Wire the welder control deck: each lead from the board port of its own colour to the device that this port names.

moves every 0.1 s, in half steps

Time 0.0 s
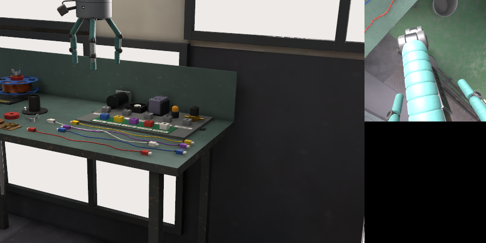C516 R437555577500600500591500460128e383463562

hold
B504500500
B516500500
B531500500
B545500500
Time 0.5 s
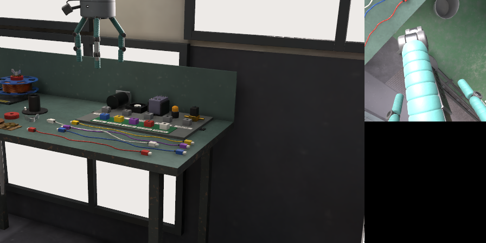C516 R441554584500600501591500460128e386463568

B554500500
B558500500
B556500500
B549500500
B538500500
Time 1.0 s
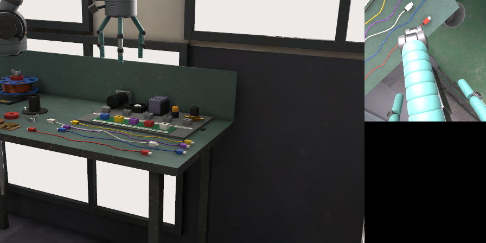C516 R452555610499600500591500460128e398463595

B524500500
hold
hold
hold
hold
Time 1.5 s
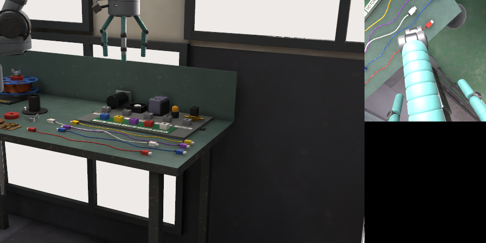C516 R454554614500600500591500460128e400463600

hold
hold
hold
hold
R500504500
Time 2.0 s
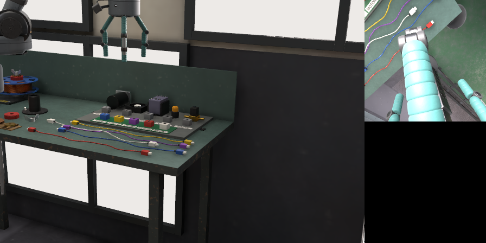C516 R454555615500600500591500460128e400463600

R501514503e500514500
R500526500e500528500
R500538500e500538500
R500548500e502542501
R500552500e502544501
